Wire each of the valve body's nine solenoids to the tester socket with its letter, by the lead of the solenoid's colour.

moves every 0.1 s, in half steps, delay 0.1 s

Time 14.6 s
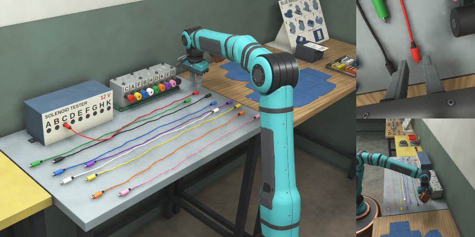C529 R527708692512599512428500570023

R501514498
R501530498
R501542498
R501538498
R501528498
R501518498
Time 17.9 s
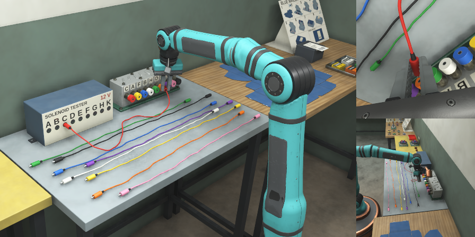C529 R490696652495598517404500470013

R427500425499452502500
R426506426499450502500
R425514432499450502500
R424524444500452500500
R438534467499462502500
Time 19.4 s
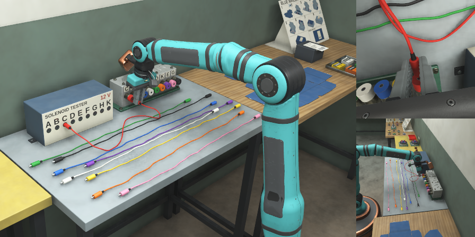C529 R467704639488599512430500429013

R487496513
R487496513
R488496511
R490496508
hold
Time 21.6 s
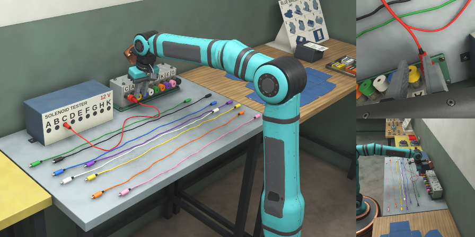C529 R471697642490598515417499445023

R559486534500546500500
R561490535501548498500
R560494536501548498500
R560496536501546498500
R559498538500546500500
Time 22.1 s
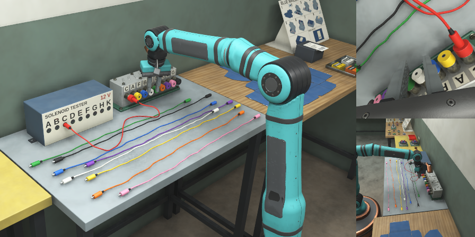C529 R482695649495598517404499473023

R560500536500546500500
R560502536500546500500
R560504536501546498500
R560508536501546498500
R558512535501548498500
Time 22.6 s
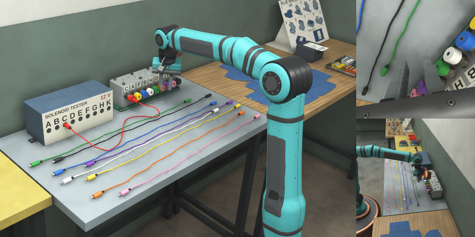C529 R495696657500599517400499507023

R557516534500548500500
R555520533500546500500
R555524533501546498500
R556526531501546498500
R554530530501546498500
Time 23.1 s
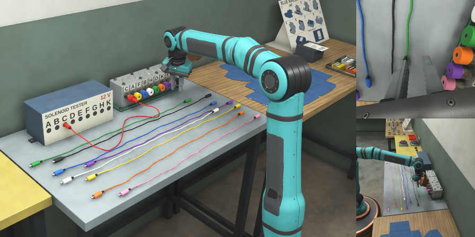C529 R508701666507598516410500543023

R551532528500546500500
R546534525500544500500
R541530522500540500500
R529520514500526500500
hold
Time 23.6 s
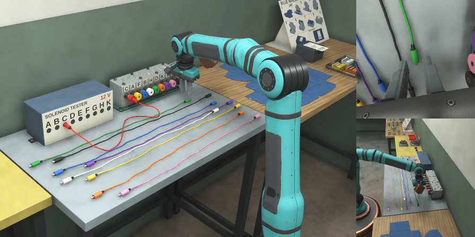C529 R516708671511599513426499567023

hold
hold
R499498497501500498500
hold
hold
hold
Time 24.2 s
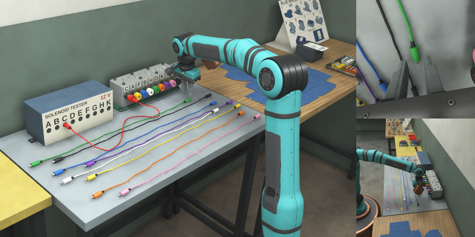C529 R517709672512598513428500570023

R501512498
R499528497500502500500
R499538497
R499536497
R501526498
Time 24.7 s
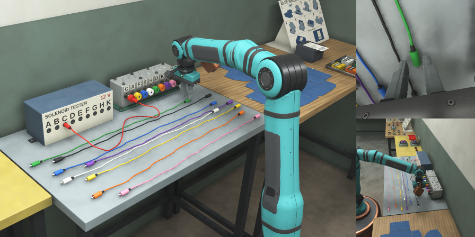C529 R517714672512598513429500570023

R501518498
hold
hold
hold
R499498497500500500477
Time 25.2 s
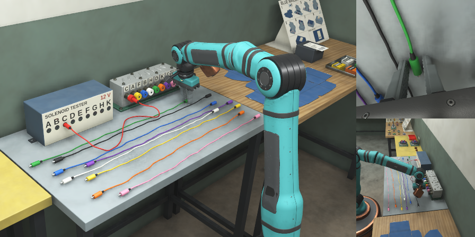C529 R517717672512598513429500570023

hold
hold
hold
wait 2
R502482497500490500500
R500466496500480500500
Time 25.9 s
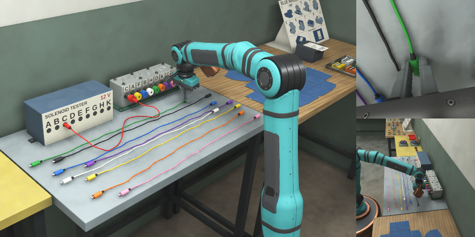C529 R517717672512598513429500570012

R499452494500468500500
R497448493500460500500
R493450493500454500500
R491452492502454501500
R489452491502452501500
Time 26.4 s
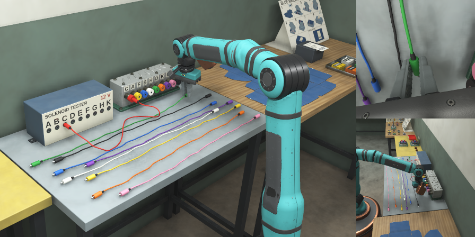C529 R516708671509598515413501549012

R486452489502452501500
R481456485500452500500
R476460482500452500500
R473468480500454500500
R469474475499452502500
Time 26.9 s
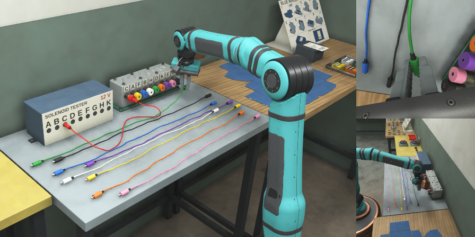C529 R513700669504598517402500520012

R465480473499452502500
R464484472502452501500
R461490472502452501500
R461494472502452501500
R460498474500452500500
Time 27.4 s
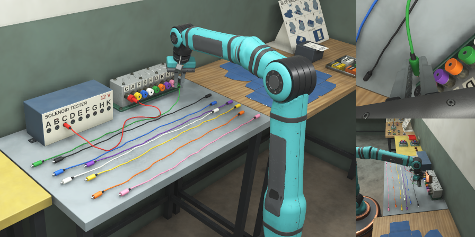C529 R506696664497598518401500485012

R459502476499454502500
R459508478499454502500
R460512484500452500500
R463518491500452500500
R466524497500454500500
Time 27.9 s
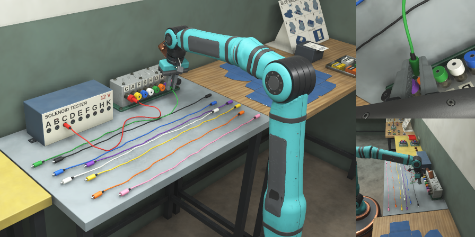C529 R496698659491598515414500448012

R473530504499460502500
R477530509501468503500
R487522509502480501500
hold
R498500499500496500500
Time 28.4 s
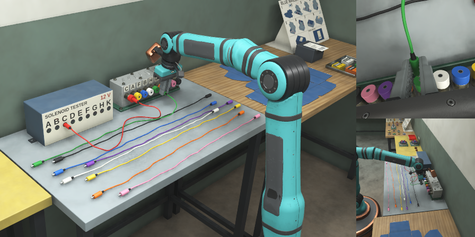C529 R491704661487598513429500429012

hold
hold
hold
R497498501
R492498505
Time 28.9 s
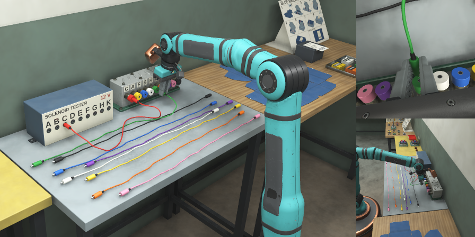C529 R491704661487598512430500428012

R488498511
R487496513
R486496515
R485496512
R485496512
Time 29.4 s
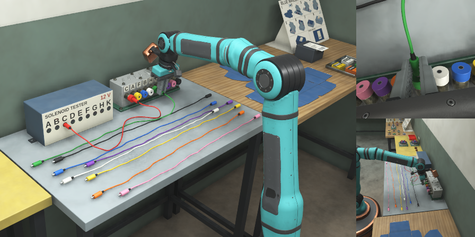C529 R489704663488599511430500428012

R485498512
hold
hold
R497498501
R502498497
R503498495
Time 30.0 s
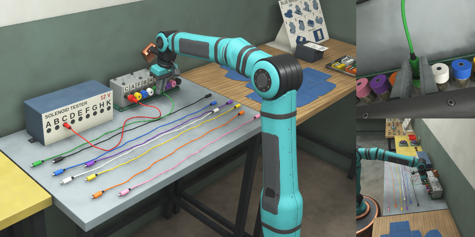C529 R488704664488599511430500428012

hold
hold
R503496495500500500510
hold
hold
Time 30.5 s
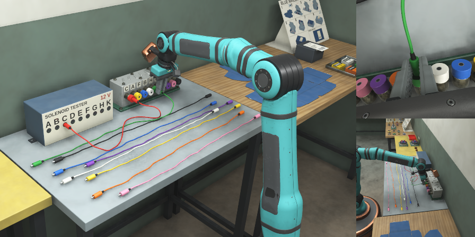C529 R488704664487598512430500428016

hold
R500494496
R502478489500496500500
R500458478500490500500
R482448450500480500500
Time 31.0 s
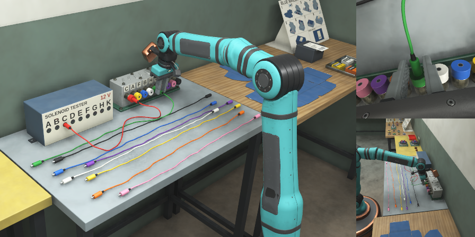C529 R488704664487598512431500428022

R456452424500472500500
R433466404500464500500
R421478394500462500500
R416490394500460500500
R414496394500462500500
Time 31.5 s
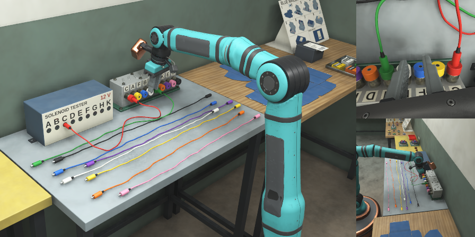C529 R479695649485598510446500416022

R412498393499462502500
R412498393499462502500
R412496393499460502500
R412498393499460502500
R412498393499460502500
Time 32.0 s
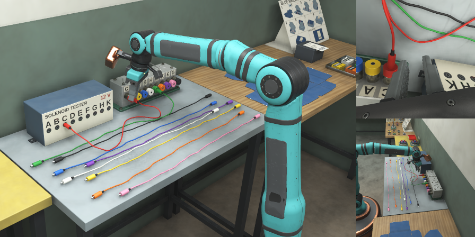C529 R459695625483598505475501403022

R412498393499462502500
R414498394500462500500
R414498394500462500500
R414498394498460499500
R411498395497460501500
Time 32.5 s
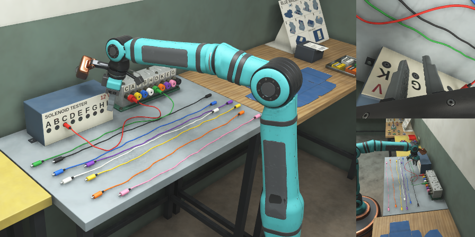C529 R443695605483599501500501400022

R411498395497460501500
R411498395499462502500
R414502394499462502500
R414506394499462502500
R415512395499460502500
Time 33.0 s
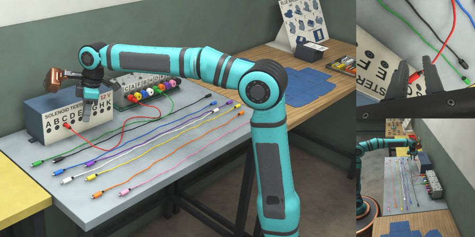C529 R422695580484599495531501405022

R416520398497460501500
R418528399497460501500
R419536400498462499500
R423542402500462500500
R428546408499464502500
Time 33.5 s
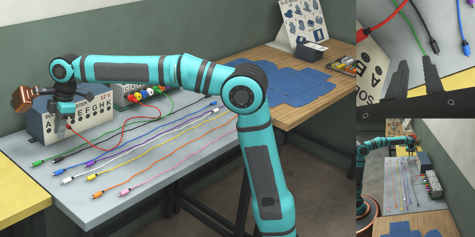C529 R405701559486599490557500418022

R440542423499470502500
R454534442499476502500
R474520467
hold
hold
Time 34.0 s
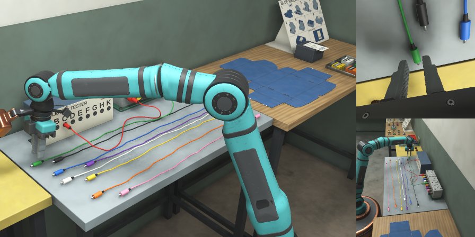C529 R394709545488599488571500430022

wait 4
R503496502
hold
hold
R503498502
hold
hold
R502510501500498500500
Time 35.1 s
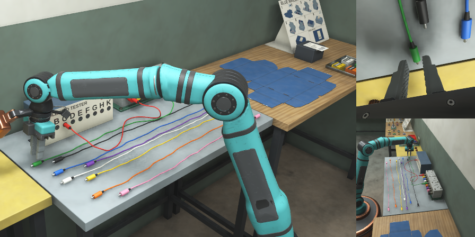C529 R394709545488599488572500430022

R503524502
R503536502
R503536502500498500500
R503528499
R503518499
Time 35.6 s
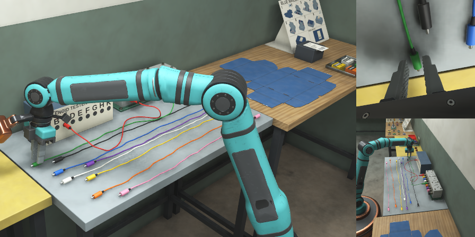C529 R394715546488599488572500431022

R503508499
hold
hold
R502498501500500500478
hold
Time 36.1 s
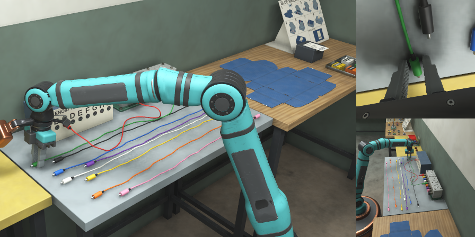C529 R394717545488599488573500431022

hold
hold
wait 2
R503472502499508502500
R507448504499518502500
R512418510500530500500
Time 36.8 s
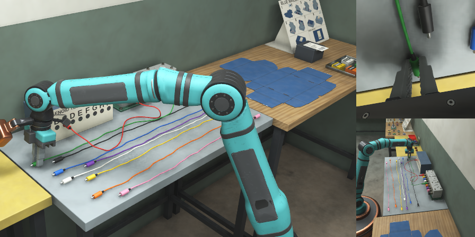C529 R394716546488599488571500430012

R520408517500540500500
R532416535500546500500
R546430551500548500500
R559450567500550500500
R567468574500550500500
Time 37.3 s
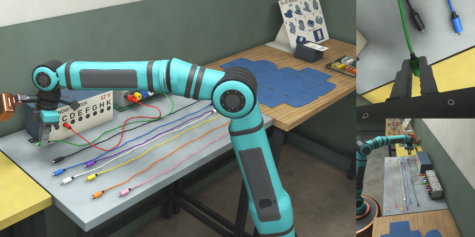C529 R399699552485598491547500412012

R570480576502550501500
R570488579503548499500
R570492579501548498500
R570496579501548498500
R570498579500550500500
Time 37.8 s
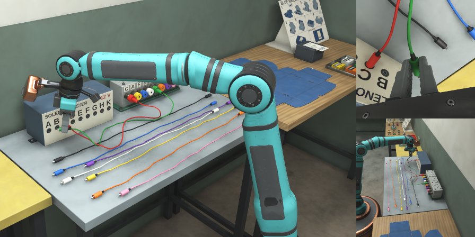C529 R413696568483599497512499401012

R570498579500548500500
R570496579500548500500
R570498579501548498500
R570498579503550499500
R570498579503550499500
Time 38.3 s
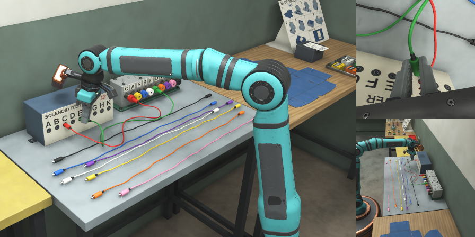C529 R429696587483599504473499404012

R568500579501550498500
R564504582501548498500
R558514583501548498500
R548524581501546498500
R526534567501540498500
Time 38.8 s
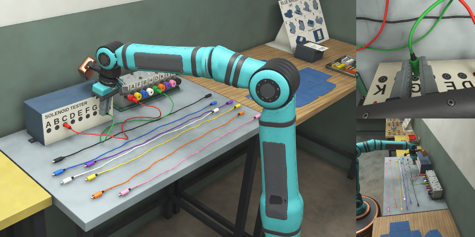C529 R441698604486599509441499419012

R505540548501530498500
R494530525
R496516509502508501500
hold
hold
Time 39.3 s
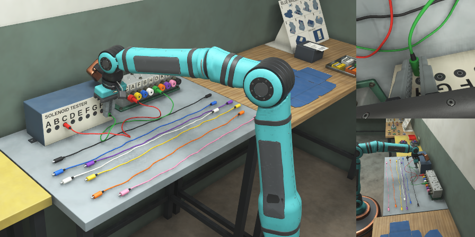C529 R442704610488599512430500428012

hold
hold
hold
R501496498
R499496497
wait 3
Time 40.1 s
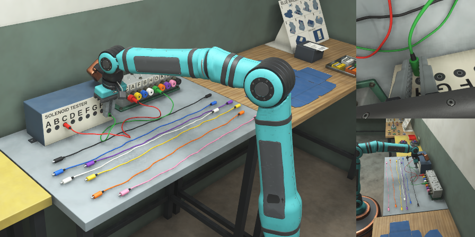C529 R441704610488599512430500429012

R499498502
R494498506
R489498510
R487498513
R486498515
R487498513
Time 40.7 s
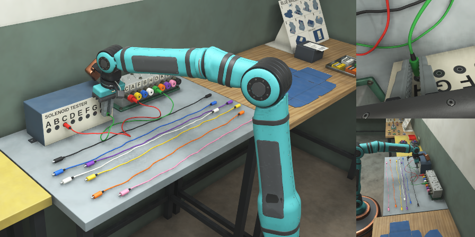C529 R440704612488599512430500429012

R487498513
R487498513
hold
hold
hold
R499498502
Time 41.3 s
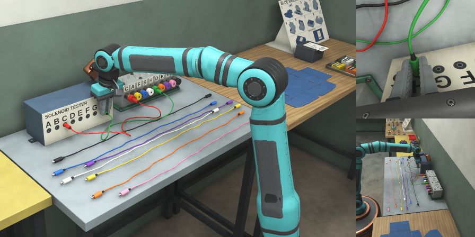C529 R438704613489599511430500429012

R502498497
R505498496
hold
hold
R504498498500500500510
hold
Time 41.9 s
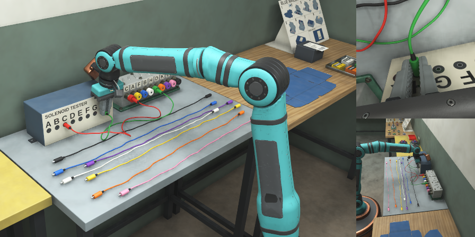C529 R438704613488599512430500428012

hold
hold
R502494497500498500500
R504478491500492500500
R505460482500482500500
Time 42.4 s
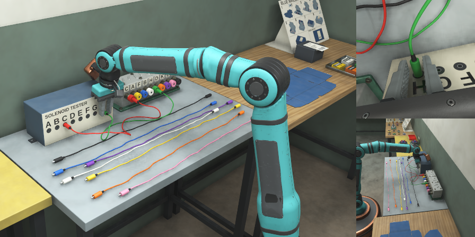C529 R439704613488599512431500428022

R498452466500470500500
R489456450500462500500
R476468437500456500500
R471478431500454500500
R466486431500452500500
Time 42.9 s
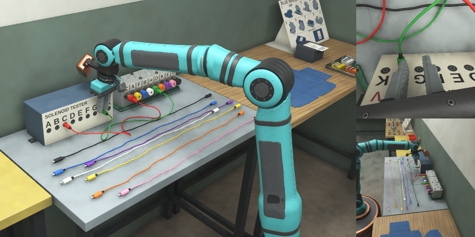C529 R437696604486599509450500414022

R465490430499452502500
R465494430499452502500
R465496430499454502500
R463498431498454499500
R463498431498454499500
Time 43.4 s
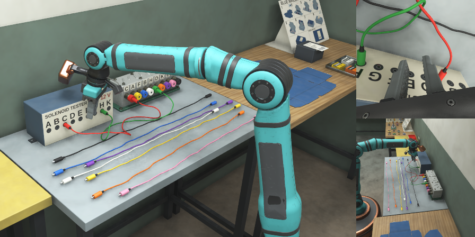C529 R428695588483599503486500401022

R463500431498452499500
R463500431499452502500
R463500431499454502500
R465504432499454502500
R465508432499454502500
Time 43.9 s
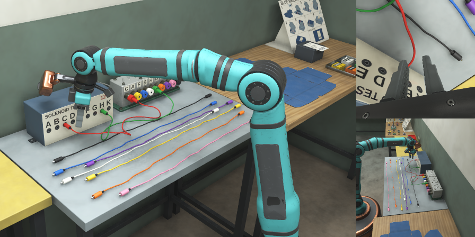C529 R421696575484599497517500401022

R467514433499452502500
R467520433499452502500
R469528437498454499500
R470534440498454499500
R474542445498454499500
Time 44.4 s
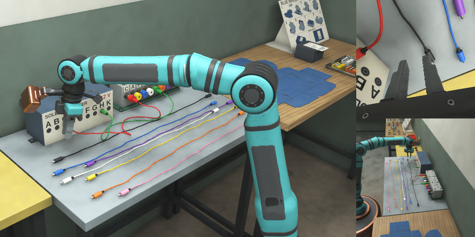C529 R414700561485599492550500413022

R479546451499456502500
R484544461499462502500
R492528476499474502500
R496512488
hold
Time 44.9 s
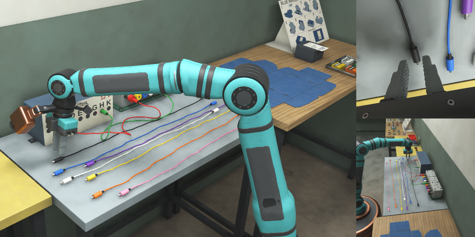C529 R409709552488599488571500430022

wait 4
R503496502
hold
hold
R502498501
R502498501
hold
hold
R502512501
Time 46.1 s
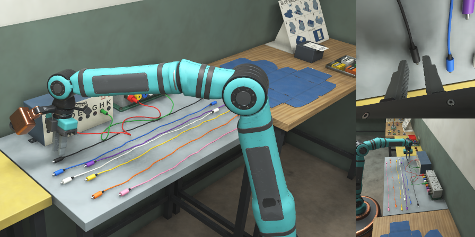C529 R409709552488598487572500430022

R502526501500502500500
R502536501
R503536499
R503528499
R503518499
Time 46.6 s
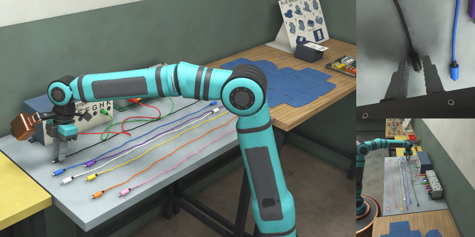C529 R409716552488599488571500430022

hold
hold
hold
R502498501500500500478
hold
hold
